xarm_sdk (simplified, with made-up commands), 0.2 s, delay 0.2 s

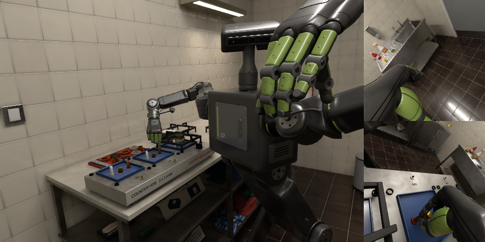R 182 -464 975, 2 4 -100, 35 94 4, 0, tips 15 37 124, 16 53 125, 7 44 65, -10 42 58, -22 41 53. L 323 430 1301, 0 0 -100, -100 0 0, 96, tips 15 12 123, 21 -106 124, 4 -106 125, -13 -107 122, -28 -104 102. Base. Camera 598 635 1350, -44 -87 -21, -88 46 -6
right.set_servo_cartesian([182.2, -463.6, 974.6, 177.6, 0.4, 159.5])
right.set_gripper_position(0)
right.move_thumb(14.5, 37.1, 123.8)
right.move_index(16.4, 52.9, 125.2)
right.move_middle(6.7, 44.1, 65.0)
right.move_ring(-9.8, 41.8, 57.7)
right.move_little(-21.9, 40.9, 52.7)
left.set_servo_cartesian([323.2, 429.8, 1300.9, -180.0, -0.2, -90.0])
left.set_gripper_position(850)
left.move_thumb(15.0, 12.0, 123.1)
left.move_index(21.1, -105.7, 124.2)
left.move_middle(4.0, -106.2, 125.3)
left.move_ring(-12.5, -106.9, 121.5)
left.move_little(-28.1, -104.4, 102.2)
base.move(0.0, 0.0, 0.0)

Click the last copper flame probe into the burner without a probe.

right.set_servo_cartesian([181.0, -462.7, 973.4, 177.9, 0.1, 159.5])
right.move_thumb(15.5, 43.3, 122.1)
right.move_index(17.4, 44.8, 122.4)
right.move_middle(6.7, 44.1, 65.4)
right.move_ring(-9.9, 41.7, 57.9)
right.move_little(-21.7, 40.7, 53.1)
left.set_servo_cartesian([323.9, 427.8, 1301.5, -180.0, -0.1, -90.0])
base.move(0.0, 0.2, 0.0)
